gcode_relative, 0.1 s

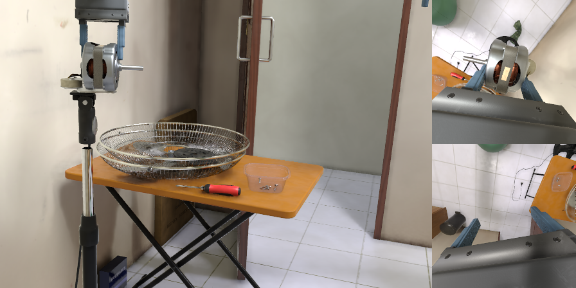R 642 4 1150, 0 0 -100, 0 100 0, 110. L 418 901 999, -17 0 -99, 3 100 -1, 67. Camera -742 747 1093, 97 -9 -25, -8 -100 4

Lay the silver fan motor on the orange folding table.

T2 G91 G1 X0.0 Y0.0 Z0.0 A0.0 B0.0 C0.0 S26.8
